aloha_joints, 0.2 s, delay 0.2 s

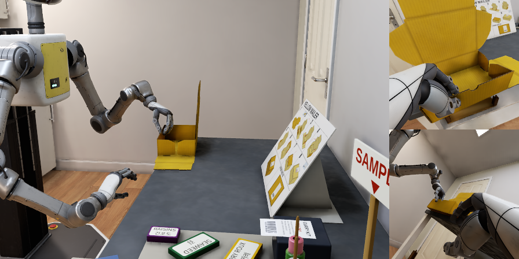R joints 1 44 -43 77 -6 61 36, 466 -218 695, 38 81 -44, 19 40 90, 49, tips 13 18 134, 24 83 136, 6 83 135, -11 83 131. L joints 11 18 -26 129 15 -84 51, 538 106 819, 3 -42 -91, -100 -2 -2, 0, tips 18 -47 132, 26 -60 134, 7 -60 134, -11 -59 131. Torso joints 672. Base. Camera 891 -1530 1275, -12 96 -26, 99 12 -1
[0.193, 0.314, -0.459, 2.259, 0.257, -1.472, 0.883, 0.00, 0.018, -0.047, 0.132, 0.026, -0.060, 0.134, 0.007, -0.060, 0.134, -0.011, -0.059, 0.131, 0.020, 0.764, -0.745, 1.352, -0.103, 1.063, 0.633, 0.47, 0.013, 0.018, 0.134, 0.024, 0.083, 0.136, 0.006, 0.083, 0.135, -0.011, 0.083, 0.131, 0.672, 0.000, 0.000, 0.000]

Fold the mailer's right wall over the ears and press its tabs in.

[0.190, 0.324, -0.454, 2.266, 0.279, -1.470, 0.870, 0.00, 0.022, -0.081, 0.112, 0.021, -0.038, 0.124, 0.006, -0.051, 0.130, -0.011, -0.053, 0.128, 0.020, 0.764, -0.745, 1.352, -0.103, 1.063, 0.633, 0.47, 0.013, 0.018, 0.134, 0.024, 0.083, 0.136, 0.006, 0.083, 0.135, -0.011, 0.083, 0.131, 0.672, 0.000, 0.000, 0.000]
